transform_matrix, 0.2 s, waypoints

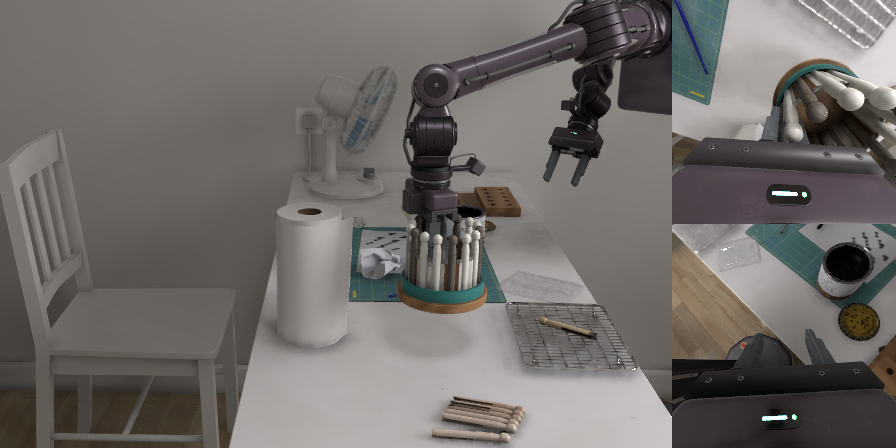R 257 58 146, 3 64 -77, 100 -7 -3, 60. L 203 732 163, 1 -1 -100, -84 55 -1, 12. Base. Camera -557 2003 687, 57 -76 -31, -80 -60 0
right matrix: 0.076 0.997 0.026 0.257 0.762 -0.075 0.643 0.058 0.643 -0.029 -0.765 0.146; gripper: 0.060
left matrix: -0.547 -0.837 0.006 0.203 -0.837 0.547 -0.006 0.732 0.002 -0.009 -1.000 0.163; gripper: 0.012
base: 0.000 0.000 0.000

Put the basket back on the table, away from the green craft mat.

right matrix: 0.076 0.997 0.026 0.258 0.762 -0.075 0.643 0.058 0.643 -0.029 -0.765 0.146
left matrix: -0.525 -0.851 -0.003 0.198 -0.851 0.525 0.004 0.762 -0.002 0.004 -1.000 0.164; gripper: 0.000
